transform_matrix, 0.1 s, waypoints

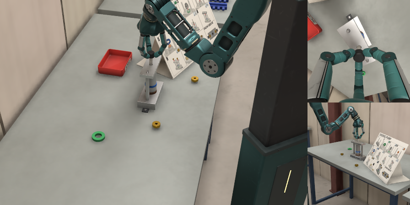R 428 175 204, 0 0 -100, -99 16 0, 20, tips 0 -18 152, 16 9 152, -15 9 152. Base. Camera -834 789 1075, 70 -35 -62, -44 -90 1
matrix: -0.160 -0.987 0.003 0.428 -0.987 0.160 0.001 0.175 -0.002 -0.003 -1.000 0.204; gripper: 0.020; thumb: 0.000 -0.018 0.152; index: 0.016 0.009 0.152; middle: -0.015 0.009 0.152
base: 0.000 0.000 0.000

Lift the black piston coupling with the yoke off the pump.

matrix: -0.161 -0.987 0.000 0.428 -0.987 0.161 0.001 0.175 -0.001 0.000 -1.000 0.227; gripper: 0.006; thumb: 0.000 0.002 0.141; index: -0.010 -0.005 0.135; middle: 0.010 -0.005 0.135
